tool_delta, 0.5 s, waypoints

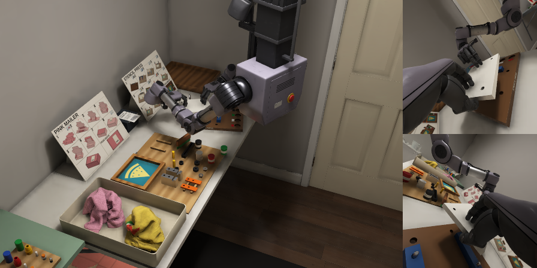R 45 1319 2127, -37 88 -28, -71 -47 -53, 33, tips 16 19 125, 22 67 125, 5 68 124, -12 43 56, -28 40 51. L -98 1320 2084, 37 89 28, -71 47 -52, 33, tips 13 -20 124, 22 -67 124, 5 -68 124, -12 -43 55, -28 -40 51. Base. Camera 1450, 1 59 81, 100 -1 0

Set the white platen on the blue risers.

R500503501500500500486t500514498i500500500m500498500r500500500l500500500 L501497501500500499486t503485497i500501500m500501500r500501501l500501501 B500516391
